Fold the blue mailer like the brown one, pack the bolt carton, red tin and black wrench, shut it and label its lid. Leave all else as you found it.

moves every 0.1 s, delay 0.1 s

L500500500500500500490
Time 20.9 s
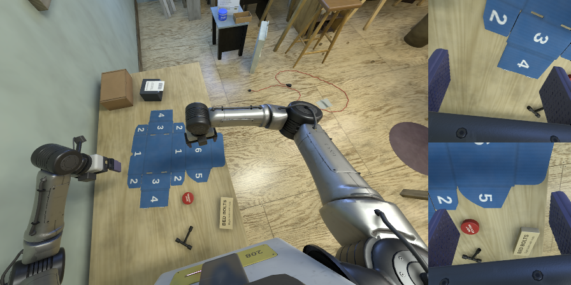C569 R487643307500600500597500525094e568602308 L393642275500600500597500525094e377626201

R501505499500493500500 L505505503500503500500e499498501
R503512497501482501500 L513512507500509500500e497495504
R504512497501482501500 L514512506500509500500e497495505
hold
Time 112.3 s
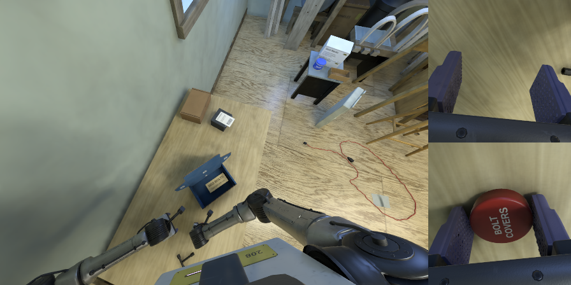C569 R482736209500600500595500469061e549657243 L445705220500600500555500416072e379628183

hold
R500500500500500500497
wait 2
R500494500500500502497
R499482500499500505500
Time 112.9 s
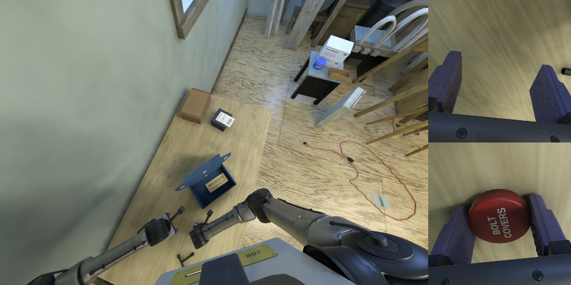C569 R482736209500600500595500469057e549657243 L445705220500600500555500416072e379628183

R498469507499506508500e519498516
R497457519498516511500e529497520
R497455532497525511500e534497518
R498463542496531509500e535499505
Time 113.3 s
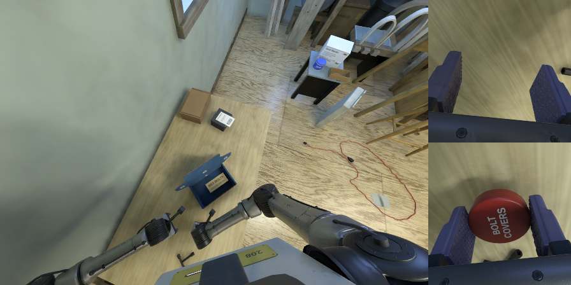C569 R481724212489599499591510459057e557656248 L444705220500600500555500416072e379627183

R498474552497531504500e529502494
R500483558498526498500e516502491
R501491559499518493500
R501497556499511489500
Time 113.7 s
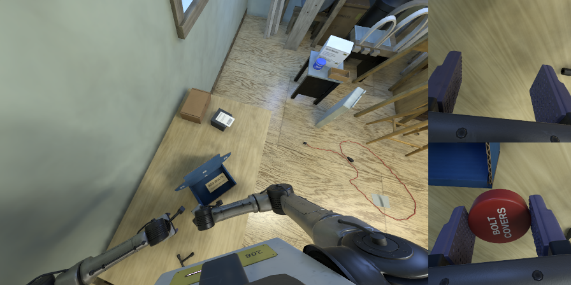C569 R481711233483598501565512425057e569657248 L445705220500600500555500416072e379627183

R501500549499507489500 L500500501
R501500538499505491500e487494519
R501508525499503494500
R500522512
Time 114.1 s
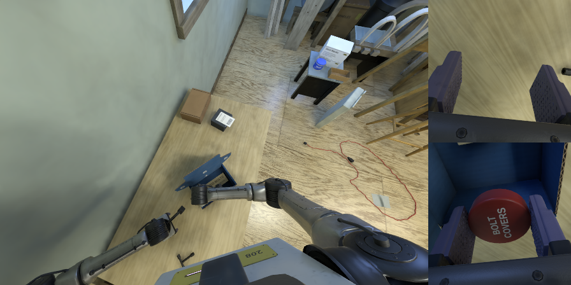C569 R482711253496600501556503418057e564654255 L444705220500600500555500416072e379628183

R500532502500500499500
R501535498
R500534499e491501494
R500534500e489501495
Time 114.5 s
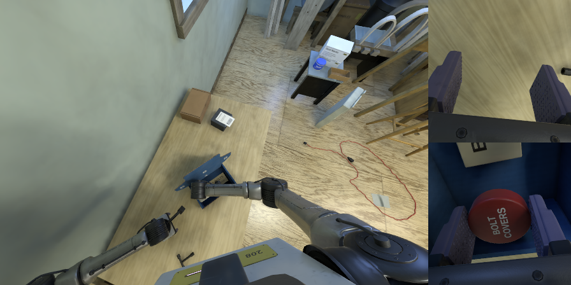C569 R482722257500600500555500417057e561655254 L445705220500600500555500416072e379627183

R500528501
R500518499
R500509500
hold
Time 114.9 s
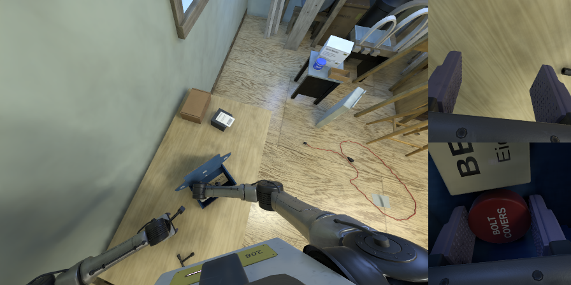C569 R482734257500600500555500417057e557655252 L445705220500600500555500416072e379628183

hold
hold
R500500500500500500513 L501503481500500500494
R500497500 L503506461500501500486
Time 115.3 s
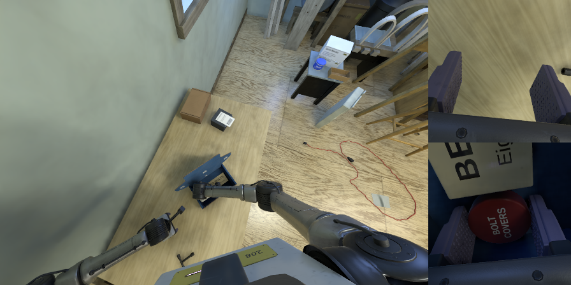C569 R482735257500600500555500417057e556655251 L445705220500600501555500416072e379628183

R500481498 L504509444499503500500
R501463499500499500500e514497510 L504510438500503500478
R504449504500494500500e519494518 L505510436500503500500
R509444507500487500500e520491524 L505510436500503500481
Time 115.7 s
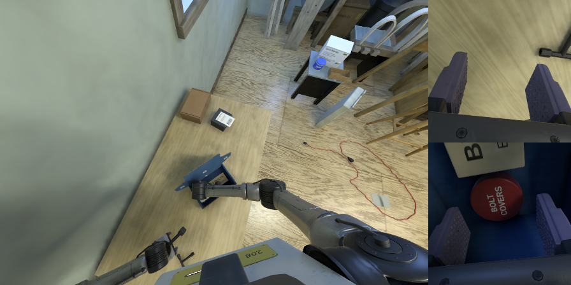C569 R482724257500600500557500418070e559655253 L446709196500600500552500415057e378625172

R517454510500474500500e523486531 L505511442500503500500
R524468514500462499500e525480537 L505513450500502500496
R529479518500457499500e526477538 L503516463500502500500
R530484519500455499500e526475536 L502516474
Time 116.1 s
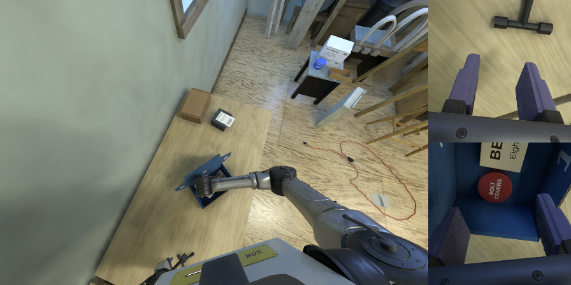C569 R490707262500600501586501449070e569649266 L448715172500600500549500413040e381622162

R529487518499455500500e525473533 L501510486
R528487518499456500500e524471531
R530487519501456501500e526469529
R532486520501456503495
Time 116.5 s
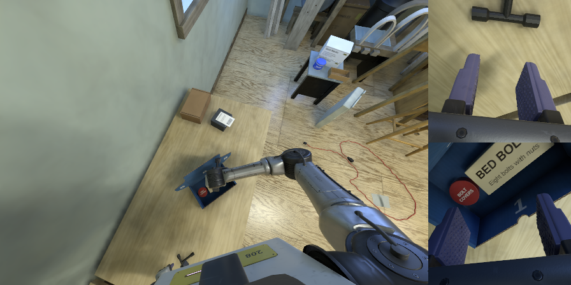C569 R503701270499600500599501513070e580638280 L448718167500600500548500412040e383624159

R535484522502456505500
R538482524502457507490
R540481525502457509500e547454513
R540481526502457511496e548451508
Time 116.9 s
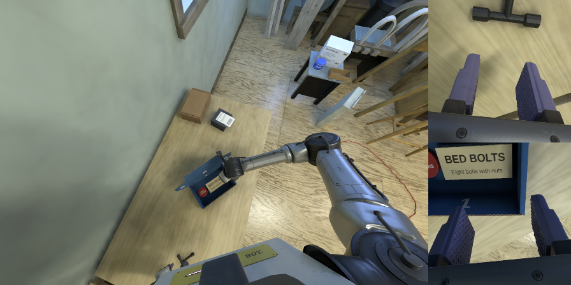C569 R518693279490599500570507571060e597622289 L448718167500600500548500412040e383623159

R537481527502457512500e543453503
R531483527502458512495e532453505
R516486527502461512500e511457513
R503489529502464511500e496467516
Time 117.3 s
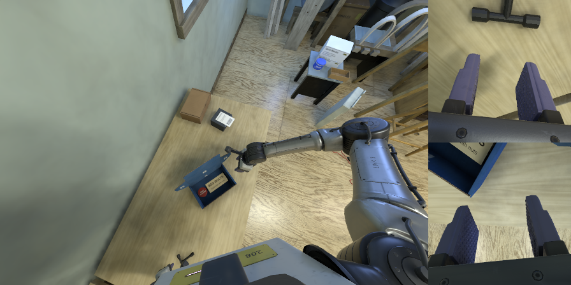C569 R533686291474596492514512598051e614601292 L448718167500600500548500412040e383623159

R492492530502465511495
R483495530502466510500
R479497528501470509500
R480497523501475508500
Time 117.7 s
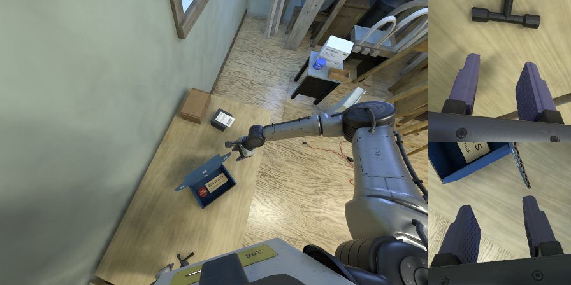C569 R529683304467592479463507593046e610592299 L448718167500600500548500412040e383624159

R488499514500483506500
R495500506
R499500501501498501497
R500500500501500500497
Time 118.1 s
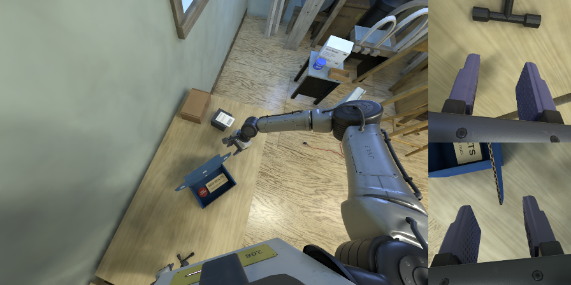C569 R524682309465590472445504583046e604594301 L448718167500600500548500412040e383624159

hold
hold
hold
hold
L510508506500499500500
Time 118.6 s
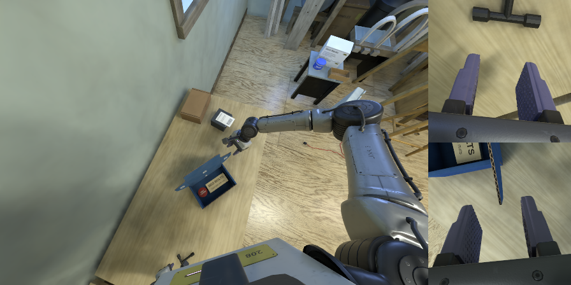C569 R524682309465590473445503583043e604594301 L448718167500600500548500412040e383624159

L521518512500498500497
L530529517500496500500
L530535517500496500500
L520533511
